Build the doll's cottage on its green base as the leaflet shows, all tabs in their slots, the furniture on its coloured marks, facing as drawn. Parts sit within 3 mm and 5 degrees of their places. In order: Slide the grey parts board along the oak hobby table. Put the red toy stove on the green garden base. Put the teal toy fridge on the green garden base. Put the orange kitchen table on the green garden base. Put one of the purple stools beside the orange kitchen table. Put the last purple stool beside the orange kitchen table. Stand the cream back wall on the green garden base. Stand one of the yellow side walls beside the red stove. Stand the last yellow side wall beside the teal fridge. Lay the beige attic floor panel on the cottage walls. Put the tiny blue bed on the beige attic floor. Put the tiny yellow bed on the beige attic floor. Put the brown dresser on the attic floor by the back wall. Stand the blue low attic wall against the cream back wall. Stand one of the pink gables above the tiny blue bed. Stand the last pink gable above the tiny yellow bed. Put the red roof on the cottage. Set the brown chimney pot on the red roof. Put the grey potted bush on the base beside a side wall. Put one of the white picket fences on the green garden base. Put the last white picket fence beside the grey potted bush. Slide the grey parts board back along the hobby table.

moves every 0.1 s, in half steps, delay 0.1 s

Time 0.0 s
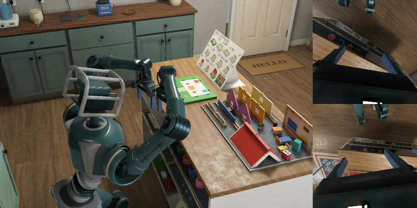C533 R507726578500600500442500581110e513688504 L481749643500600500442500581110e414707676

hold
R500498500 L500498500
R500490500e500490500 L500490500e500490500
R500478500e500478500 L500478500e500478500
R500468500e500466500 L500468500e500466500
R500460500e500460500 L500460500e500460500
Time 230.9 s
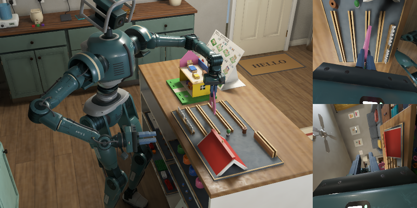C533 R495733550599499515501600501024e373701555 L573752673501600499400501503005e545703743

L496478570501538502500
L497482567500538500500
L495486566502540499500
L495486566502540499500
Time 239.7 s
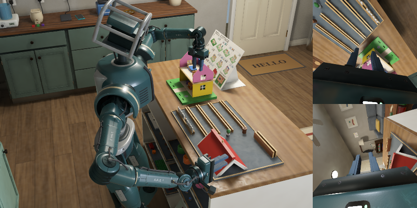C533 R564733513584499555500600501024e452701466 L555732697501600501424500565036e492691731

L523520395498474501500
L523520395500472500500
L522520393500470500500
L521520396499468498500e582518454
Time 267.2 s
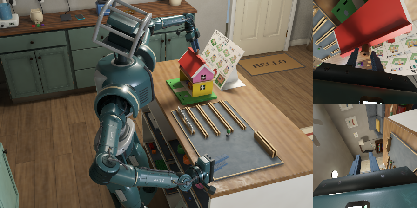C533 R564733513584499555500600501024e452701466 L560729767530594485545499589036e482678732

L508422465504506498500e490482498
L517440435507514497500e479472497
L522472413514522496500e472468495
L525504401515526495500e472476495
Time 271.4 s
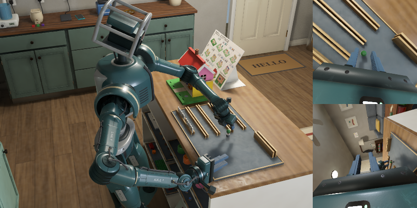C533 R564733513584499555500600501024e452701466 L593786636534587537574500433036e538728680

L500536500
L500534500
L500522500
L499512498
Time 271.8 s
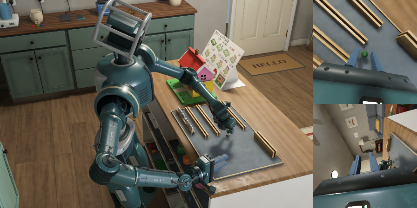C533 R564733513584499555500600501024e452701466 L593793636534586537574499433036e537730678

hold
hold
L500500500500500500464
hold
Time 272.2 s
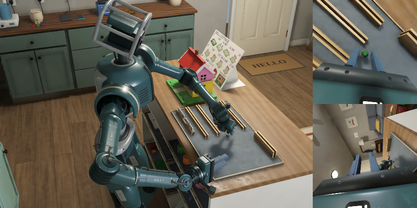C533 R564733513584499555500600501024e452701466 L593794635534586537574499433032e537731678

hold
hold
hold
hold
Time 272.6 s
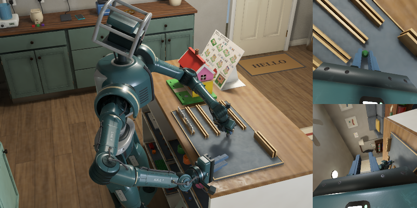C533 R564733513584499555500600501024e452701466 L593794635534586537574499433018e537731678

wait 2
L501484502
L498468505
L489452525500502500500
L479446547500504500500
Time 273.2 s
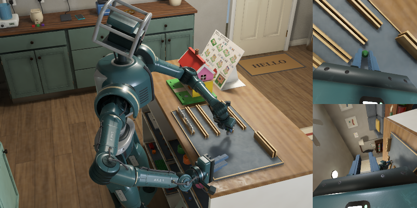C533 R564733512584499555500600501024e452701466 L592788637535586537574499432018e537728682

L472450574500504500500
L469462591501504502500
L471476601501506502500
L475484606501506502500
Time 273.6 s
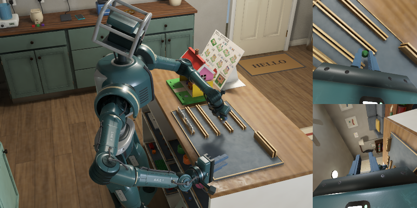C533 R564733513584499555500600501024e452701466 L585779658536586535570499429018e529722700

L478490607501506502500
L478492607498508501500
L474492606498508501500
L469494606500508500500
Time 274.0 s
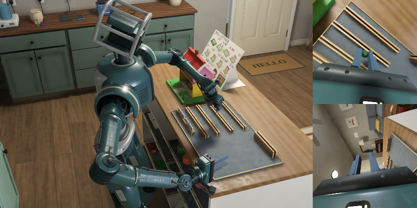C533 R564733513584499555500600501024e452701466 L580777681538587532566499425018e515714717

L460494601500508500500
L449494596500508500500
L438492590500508500500
L431494584501506502500
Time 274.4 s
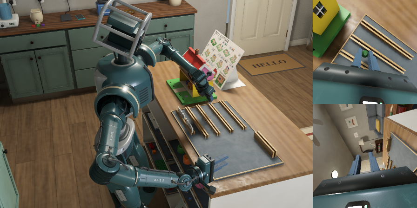C533 R564733513584499555500600501024e452701466 L571776698540587531562499422018e498701729

L424494579501506502500
L423494577500508500500
L421496578500508500500e412428509
L424498580500506500500e423430500
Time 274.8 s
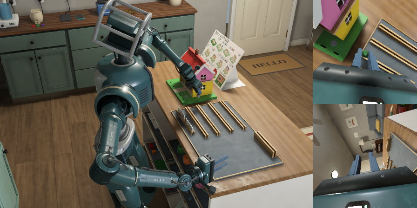C533 R564733513584499555500600501024e452701466 L555775715541587529558500418018e480685733

L430500582500504500500e431438494
L435506584501504502500
L448518574500504500500
L461526559500504500500
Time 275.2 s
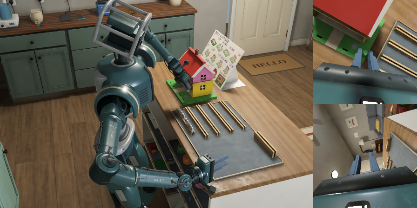C533 R564733512584499555500600501024e452701466 L541776732542587527555500416018e469675732

L478530534
L492526512
L501516502
L502508499
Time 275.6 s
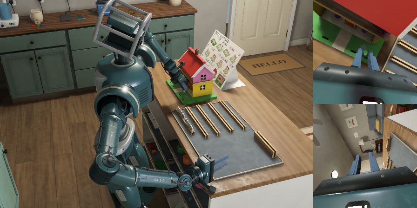C533 R564733513584499555500600501024e452701466 L539781736542587527554500416018e469676732

L500502500
hold
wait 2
L504508505
L510516508
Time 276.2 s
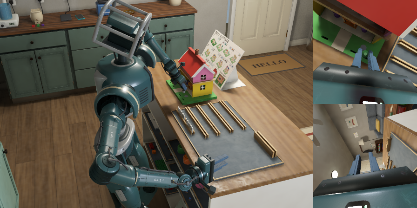C533 R564733513584499555500600501024e452701466 L539782736542587527554500416018e470677732

L517528514
L520534515
L517532514
L511524510
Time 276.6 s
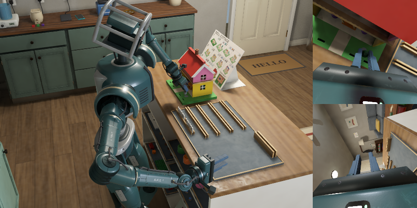C533 R564733513584499555500600501024e452701466 L543789739542587527554500416018e474682733

L504518505
L502514499
L500508500
hold
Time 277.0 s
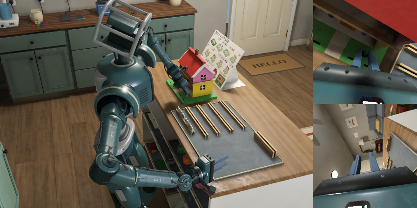C533 R564733512584499555500600501024e452701466 L544791740542586527554500416018e476684733

hold
L498504501500500500500
hold
hold
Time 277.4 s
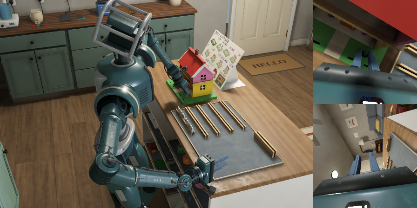C533 R564733512584499555500600501024e452701466 L544791740543586527554500416018e476684733

L500504500500500500511
hold
hold
hold
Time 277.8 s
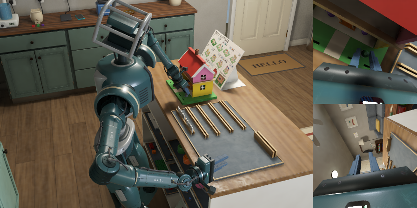C533 R564733513584499555500600501024e452701466 L544792740543586527554500416029e476684733

hold
hold
L495488498
L488474492
L484454483499500503500
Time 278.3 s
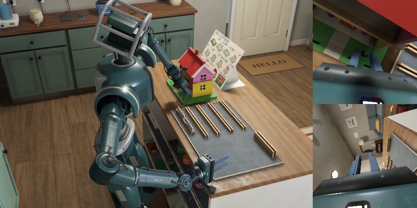C533 R564733513584499555500600501024e452701466 L542789739543586527554500416029e474682733

L484442470498502505540
L494450443496504511540
L508468415494506516540
L518484400492508521540
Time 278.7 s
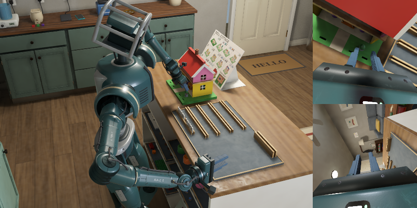C533 R564733512584499555500600501024e452701466 L541779728537590524552501415050e472676732

L524492397490508526540
L525498396488510527540
L525500394486510528540
L514500395488510527533
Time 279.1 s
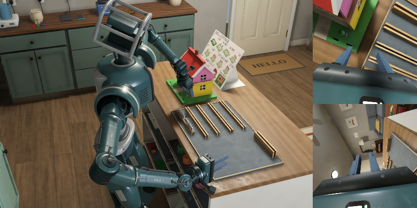C533 R564733513584499555500600501024e452701466 L545778709523596516546504411081e482685733

L502502394487510525500
L490502390487510524500
L484502393488510523500
L481504395488510521500
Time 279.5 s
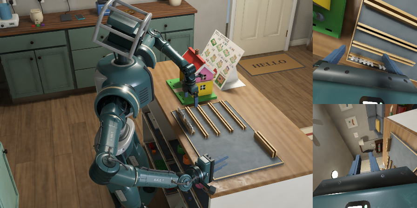C533 R564733513584499555500600501024e452701466 L545778686505600506539504408110e494698731

L478506394489508520500
L481508395489506518500
L485512399490506516500e561554461
L492520416491506513500
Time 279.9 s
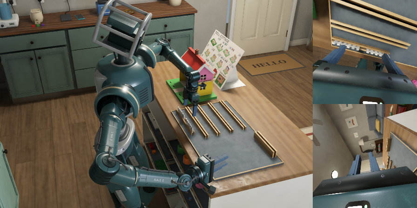C533 R564733513584499555500600501024e452701466 L541780664491600498533501406110e506710724

L497528435494506511500
L497530464494502507500
L499524487
L499514498
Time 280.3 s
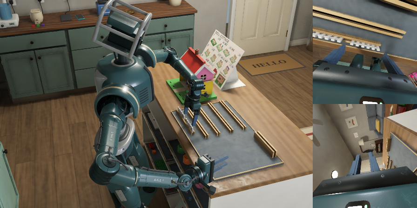C533 R564733512584499555500600501024e452701466 L540785652484599494531500405110e511717719

L500506500
hold
hold
hold
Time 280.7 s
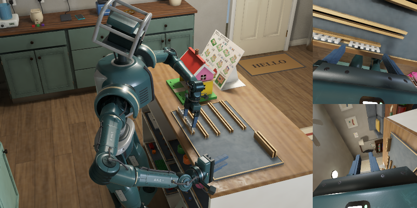C533 R564733513584499555500600501024e452701466 L540787652485599494531499405110e511717719

L501510502501502502500
L501520502
L501530502
L501534502
L498530501
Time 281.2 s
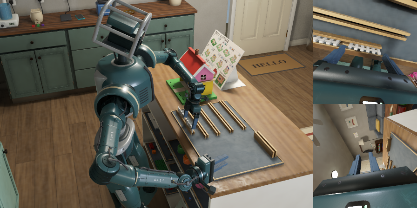C533 R564733513584499555500600501024e452701466 L540792653483598495530500405110e512719718

L500522500
L500512500
hold
hold
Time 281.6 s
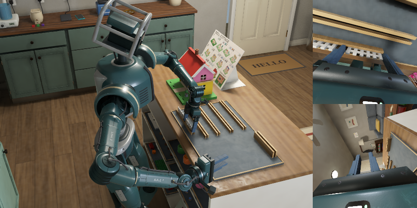C533 R564733512584499555500600501024e452701466 L540795653484599495530500405110e512720717

L500500500500500500460
L500500500500500500460
L500500500500500500460
L500500500500500500460
L500500500500500500490
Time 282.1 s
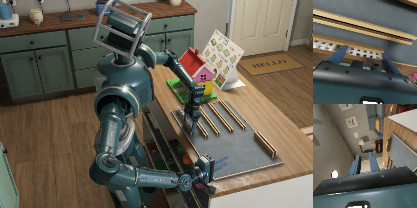C533 R564733513584499555500600501024e452701466 L540795653484598495530500405099e512720717

L500500500500500500490
L500500500500500500490
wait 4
L500486500
L500468500
L502444504500502500500
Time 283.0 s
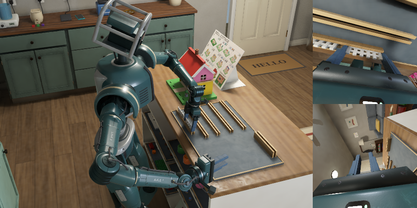C533 R564733513584499555500600501024e452701466 L540791653484599495530500405099e512719718

L501430506499508498500
L501436513498520496500
L502450514496530495500
L504462518496536495500
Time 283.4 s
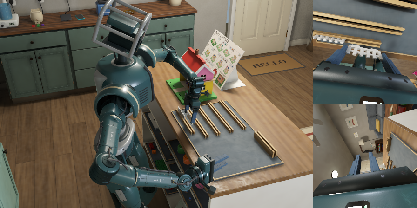C533 R564733513584499555500600501024e452701466 L540779655486599495517498401099e510713721

L505466520496538495500
L505470522496538495500
L505472522496536495500
L505474522498536495500
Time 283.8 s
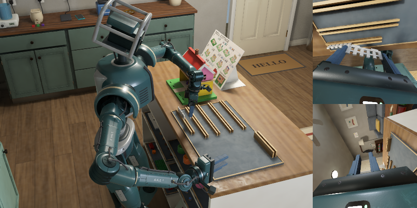C533 R564733513584499555500600501024e452701466 L541773659488599496490495401099e507708724

L508476523498536495500
L508478523498536495500
L506480524498536495500
L506480524498536495500
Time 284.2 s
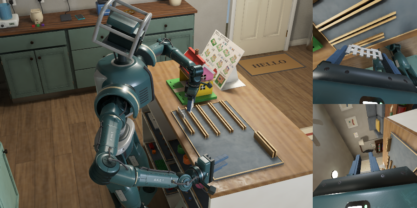C533 R564733513584499555500600501024e452701466 L543768664491600497463494407099e504704726

L506482524498538495500
L506482524498538496500
L504482523500536496500
L504484523500536496500
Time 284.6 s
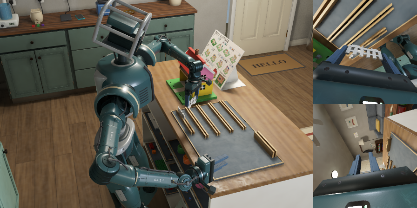C533 R564733513584499555500600501024e452701466 L544764669494600498439495421099e500701728

L504484524499538494500
L504484524498538496500
L503484525500536496500
L502486523500536496500
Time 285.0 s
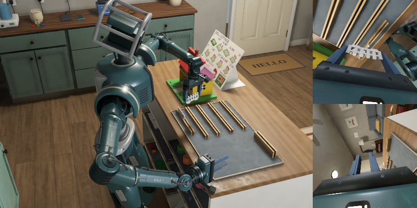C533 R564733513584499555500600501024e452701466 L545760675498600499418498443099e496697730

L500486524500536496500
L500486524500536496500
L500486524500538496500
L497484523501538497500
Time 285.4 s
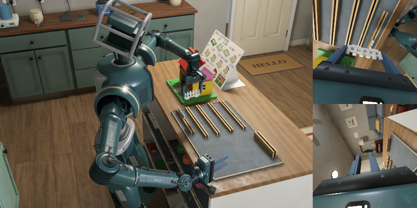C533 R564733513584499555500600501024e452701466 L544757680500600500405500467099e491693732

L497484523503538497500
L498484525503536497500
L499486527502536495500
L499484527502536495500
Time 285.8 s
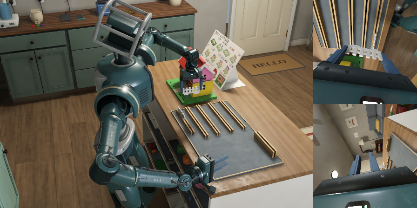C533 R564733513584499555500600501024e452701466 L544754685503600501401503490099e486689733

L498484525503538497500
L499482527503538497500
L501482530503536497500e474486501
L500480533503536497500e470488501
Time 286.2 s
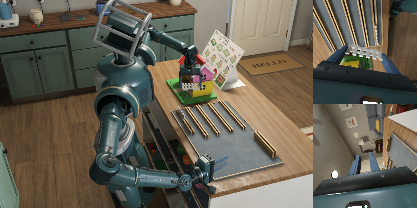C533 R564733513584499555500600501024e452701466 L544750690506600502402506518099e480685733

L500480533504536498500e472490502
L501482530504532498500
L502484528504528498500
L501488522504520498500
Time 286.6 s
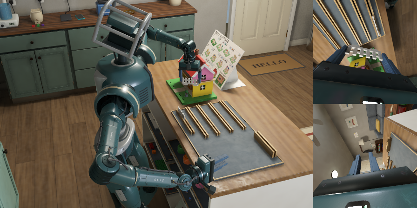C533 R564733513584499555500600501024e452701466 L544747697508600503409506541099e475683733

L500490515501512497500
L501496508500506500500
L501500502500502500500
hold
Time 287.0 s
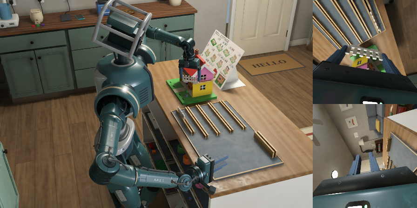C533 R564733513584499555500600501024e452701466 L544745699509600503412507546099e474682733

hold
hold
B499503500
B497507500
B494512500
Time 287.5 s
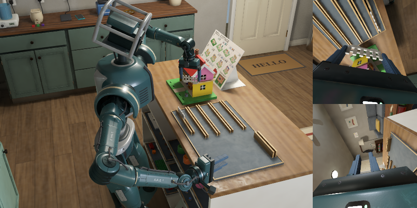C533 R564733514584499555500600501024e452701467 L544745700509600503412507546099e473682734

L499500503 B492516500
B490521500
B488525500
B486528500
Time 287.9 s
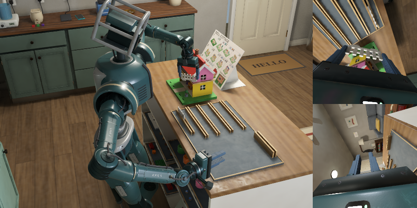C533 R561733522584499555500600501024e449701476 L541745709509600503412507546099e471682743

B485531500
B484534501
B483536501
B482538500
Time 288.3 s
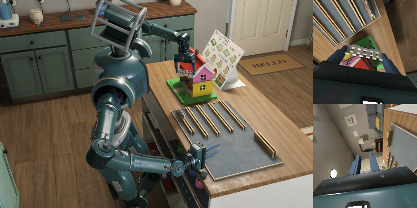C533 R557733538584499555500600501024e445701491 L537745724509600503411507546099e466682758

B482539500
B482539500
B482538501
B482537500
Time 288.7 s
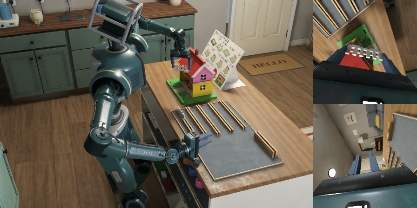C533 R553733553584499555500600501024e440701508 L532745739509600503411507546099e461682776

B483535500
B484533500
B486530501
B487526500
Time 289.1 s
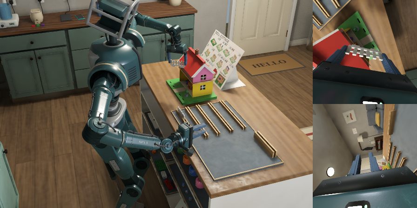C533 R548733570584499555500600501024e436701523 L527745757509600503411507546099e456682791

B489523500
B491519500
B493514500
B495509500
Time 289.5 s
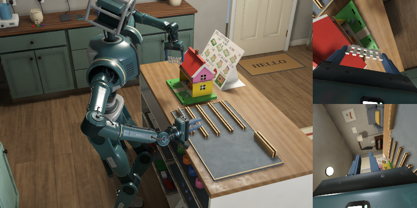C533 R545733579584499555500600501024e433701532 L524745766509600503411507546099e454682799

hold
hold
hold
hold
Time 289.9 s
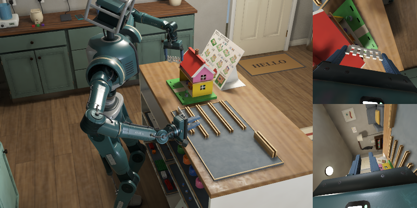C533 R545733580584499555500600501024e433701533 L524745766509600503411507546099e453682800

hold
L499508507500504500500
L497516512502512499500
L495526522504520498500
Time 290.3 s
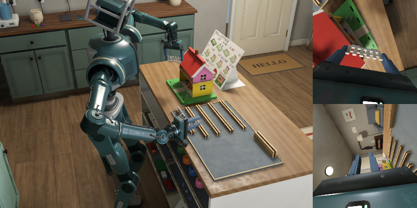C533 R545733580583499555500600501024e433701533 L524746767509600503412507548099e453682800

L493534527504528498500
L492538530505534496500
L494538529505536496500
L495536527505536498500
